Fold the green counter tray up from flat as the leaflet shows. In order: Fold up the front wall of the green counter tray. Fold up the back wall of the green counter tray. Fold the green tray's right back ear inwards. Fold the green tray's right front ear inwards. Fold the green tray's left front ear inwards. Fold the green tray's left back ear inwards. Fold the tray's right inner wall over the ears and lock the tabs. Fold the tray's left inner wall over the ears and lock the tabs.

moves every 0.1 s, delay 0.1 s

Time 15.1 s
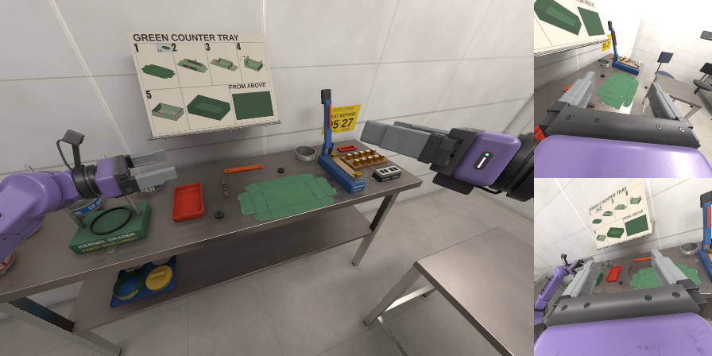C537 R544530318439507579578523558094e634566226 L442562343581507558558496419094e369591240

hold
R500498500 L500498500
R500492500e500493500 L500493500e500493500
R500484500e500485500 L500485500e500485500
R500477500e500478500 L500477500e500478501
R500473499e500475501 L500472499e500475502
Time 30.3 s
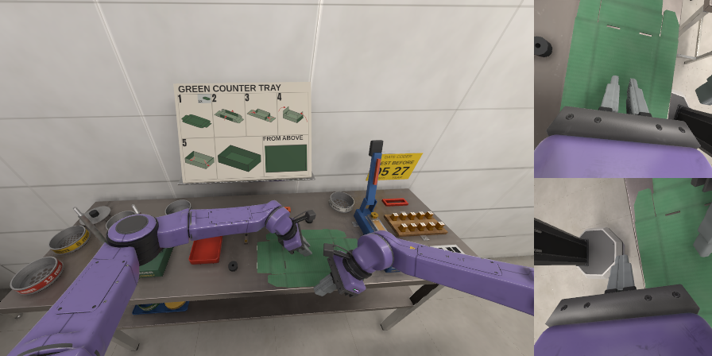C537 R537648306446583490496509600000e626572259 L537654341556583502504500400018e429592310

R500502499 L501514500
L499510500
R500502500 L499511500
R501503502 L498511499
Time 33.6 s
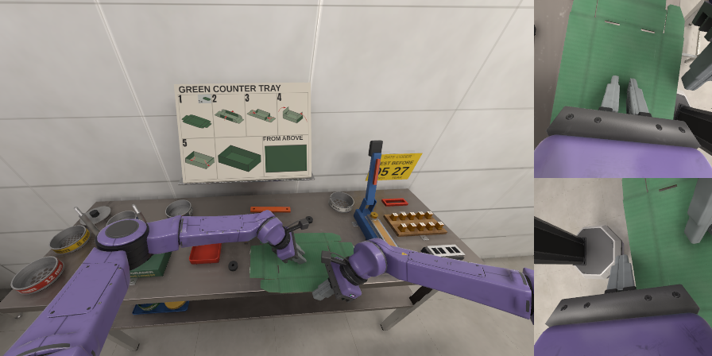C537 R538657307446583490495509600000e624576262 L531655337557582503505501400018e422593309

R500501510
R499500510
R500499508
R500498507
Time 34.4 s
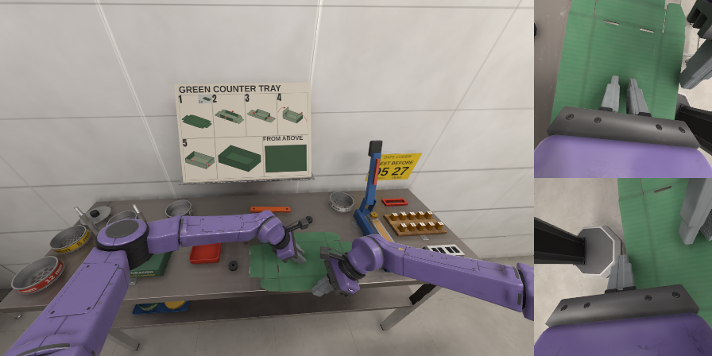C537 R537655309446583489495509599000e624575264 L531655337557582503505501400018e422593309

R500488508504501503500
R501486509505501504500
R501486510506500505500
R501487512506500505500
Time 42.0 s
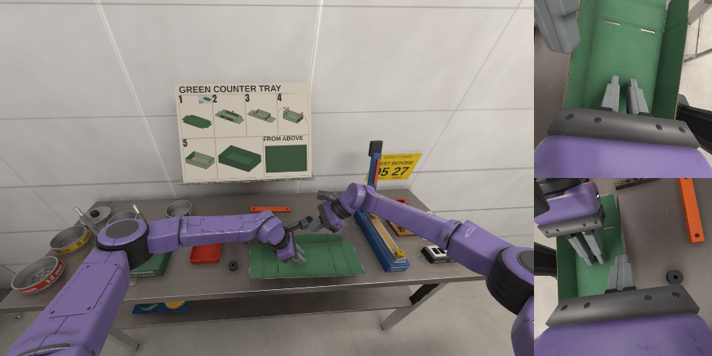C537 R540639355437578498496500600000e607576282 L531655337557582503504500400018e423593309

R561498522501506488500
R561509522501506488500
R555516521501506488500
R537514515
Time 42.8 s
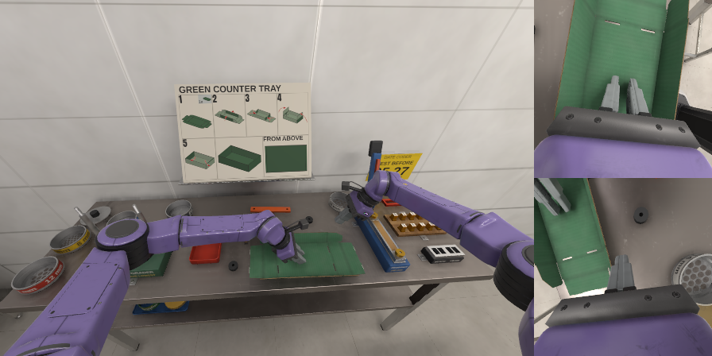C537 R567641365454589505506498600000e606574282 L531656337556582503504500400018e423593309

R501515499500501500500
R501527497
R501536496500501500500
R501532497500501500510
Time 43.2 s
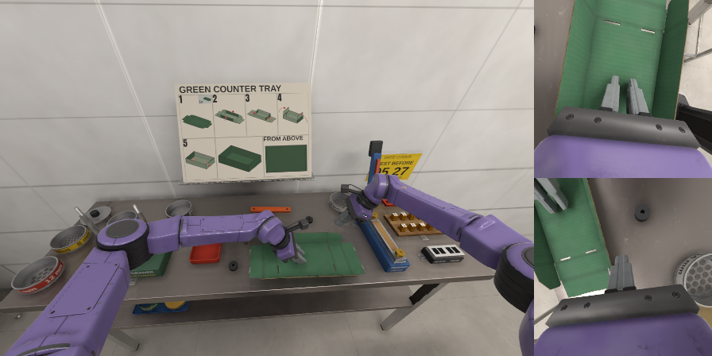C537 R568647364454589505507498600000e607577282 L531655337557582503504500400018e423593309

R501522493500499500508
R501510488500497500531
R500502484500495500500
R498500483500495500540
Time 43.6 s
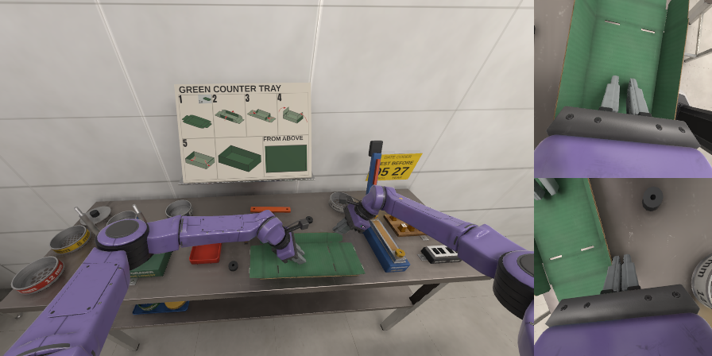C537 R568653361454589505505497600023e610579280 L531656337556582503504500400018e423593309

R493501485499495501515
R487501488499495502500
R479501492499495503500
R471502495500496503490
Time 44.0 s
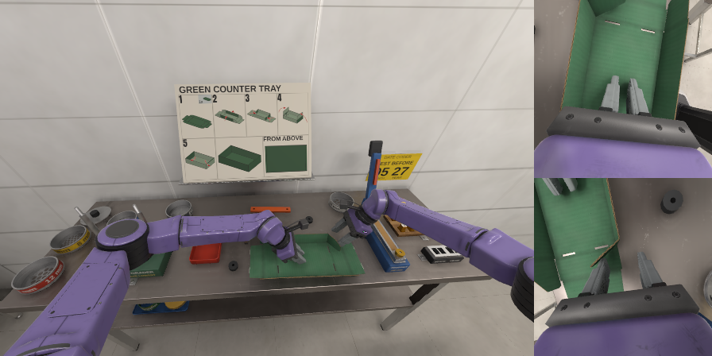C537 R564653355453588502499497600051e612578278 L531656337556582503504500400018e423593309

R467503498500498503500e492498507
R468504499499499503476e491499508 Le502508499
R473504500499500503500
R479504499
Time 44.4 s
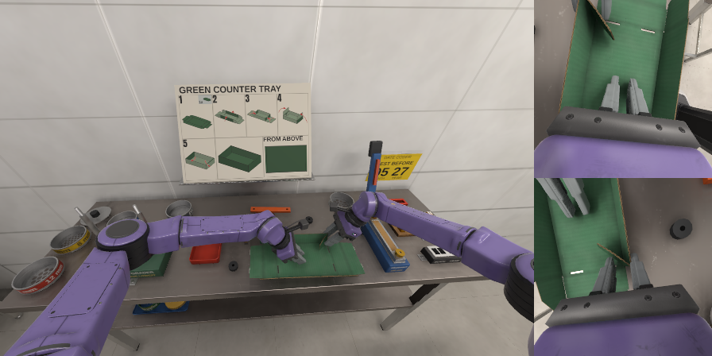C537 R553654353450586500496498600026e609578280 L531656337556583503504501400018e422594309

R487503500500500502500
hold
hold
R501502502500500500487
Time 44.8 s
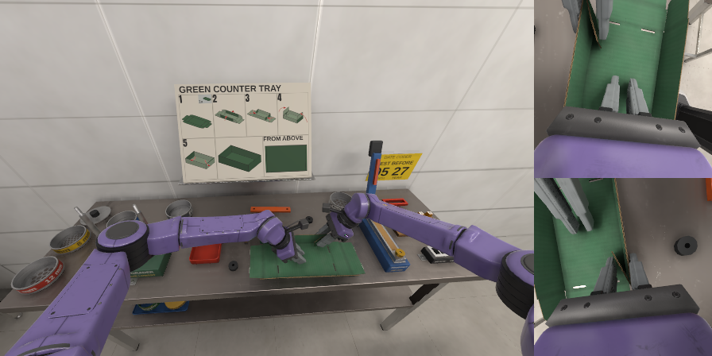C537 R548654353448585500496497600026e609579281 L531655337557582503504500400018e422594309

hold
hold
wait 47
R501501501500500500504
R501499502
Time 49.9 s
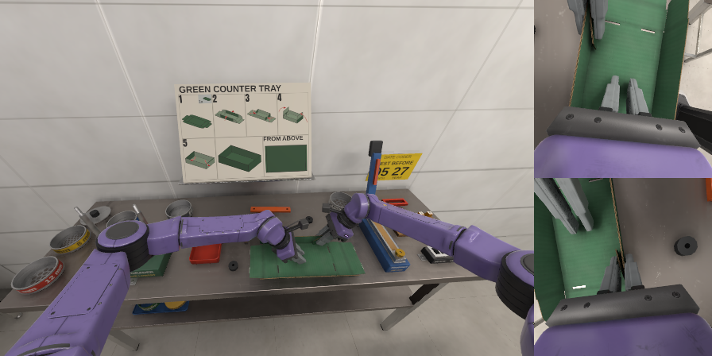C537 R549654353448586500496497600013e609579281 L531655337557582503504500400018e422594309

R502496502
R505485502
R508474501
R509468501
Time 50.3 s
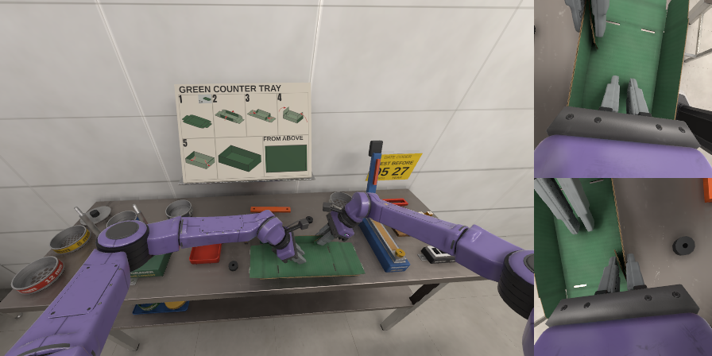C537 R549651353448586500496497600017e610576280 L531655337557582503504500400018e422594309

R509470499499500500495
R511472487
R515475473498500500493
R519482462499500499500
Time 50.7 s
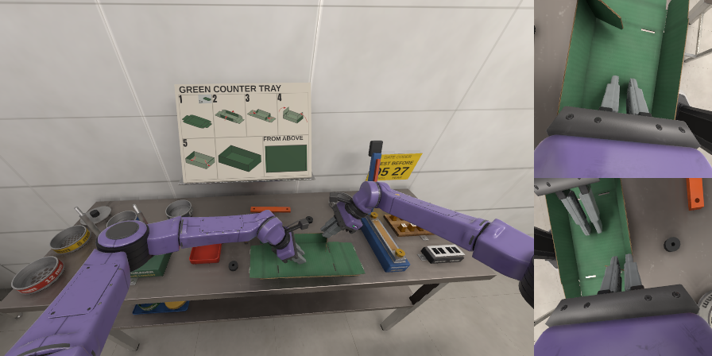C537 R553639350449586500496497600007e615571274 L531655337557582503504500400018e423594309

R521490457498500498500
R521499455
R521504454498499498493
R521508454
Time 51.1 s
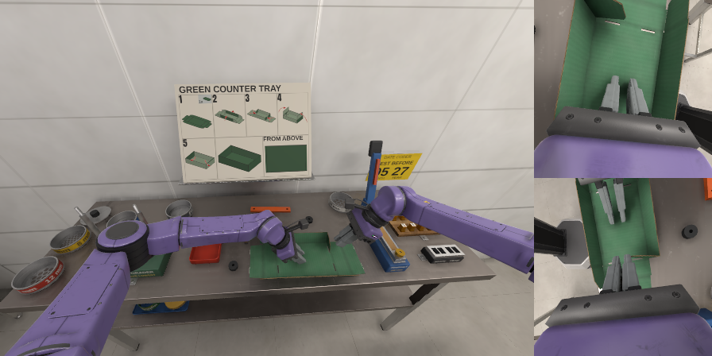C537 R560635334450587500496498600000e626569259 L531655337557582503504500400018e422594309

R521510454499499498500
R520515455498500498500
R519520459498500498500
R513528473
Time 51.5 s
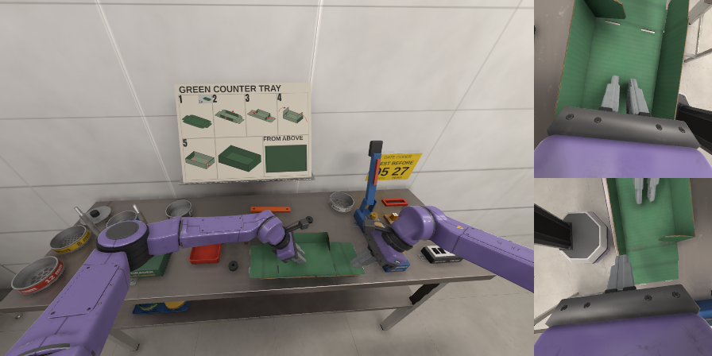C537 R568638317452588499496499600000e633572244 L531655337557582503504500400018e422594309

R507533489
R502535500
R500532505499500500510
R500521512500500500508
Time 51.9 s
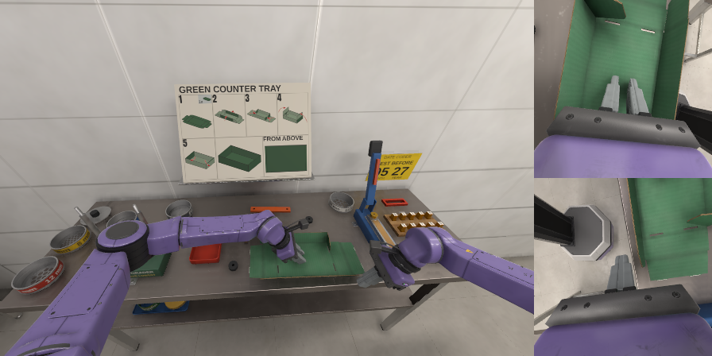C537 R570650312453588498496500600000e633575243 L531655337556582503504500400018e422594309

R500510518500500500534
R499502523
R496500523500500500524
R491500520
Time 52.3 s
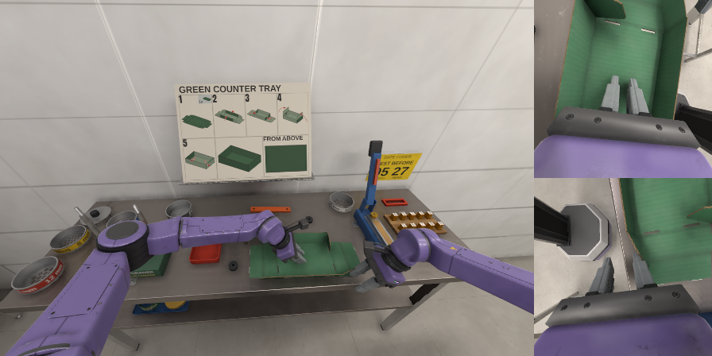C537 R569653318453588498495500600048e631574251 L531655337556582503504501400018e422594309

R485501516500500502500
R478501511500500503500
R471502506500500503490
R468502503500500503500
